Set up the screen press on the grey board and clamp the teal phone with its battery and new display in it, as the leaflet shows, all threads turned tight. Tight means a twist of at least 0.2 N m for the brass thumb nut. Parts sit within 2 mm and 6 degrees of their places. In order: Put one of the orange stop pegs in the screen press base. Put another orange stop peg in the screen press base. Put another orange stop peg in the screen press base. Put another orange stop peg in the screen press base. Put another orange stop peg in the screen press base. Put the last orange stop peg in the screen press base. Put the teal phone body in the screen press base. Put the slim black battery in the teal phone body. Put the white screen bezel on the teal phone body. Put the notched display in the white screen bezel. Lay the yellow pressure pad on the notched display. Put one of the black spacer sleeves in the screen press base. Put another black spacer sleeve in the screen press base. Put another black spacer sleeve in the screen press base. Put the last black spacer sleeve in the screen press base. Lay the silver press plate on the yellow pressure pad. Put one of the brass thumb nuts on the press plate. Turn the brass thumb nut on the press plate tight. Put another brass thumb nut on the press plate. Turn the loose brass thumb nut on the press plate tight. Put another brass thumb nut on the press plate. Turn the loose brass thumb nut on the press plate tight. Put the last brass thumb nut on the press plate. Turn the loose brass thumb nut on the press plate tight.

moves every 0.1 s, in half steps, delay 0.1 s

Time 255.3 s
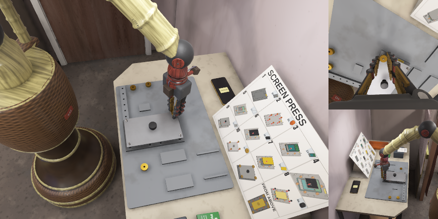C555 R509678372500600500559500419024e432538383

hold
hold
hold
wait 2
R500496498500528498500
R500496498500552498500
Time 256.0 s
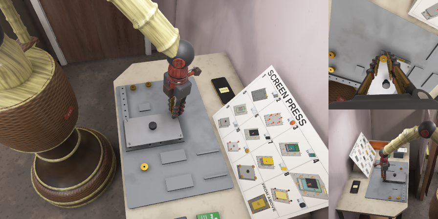C555 R509678372500600500552500415024e432538383

R500496498500542500500
Re516496498
R497496497
R497496497500500498500
hold
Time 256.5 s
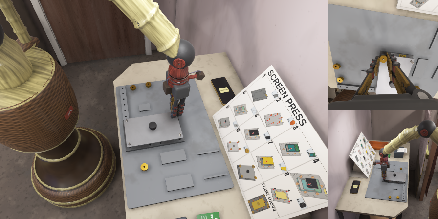C555 R509678372500600500535500406023e432538383

hold
R497496497500500500510
R497496497500500500508
hold
hold
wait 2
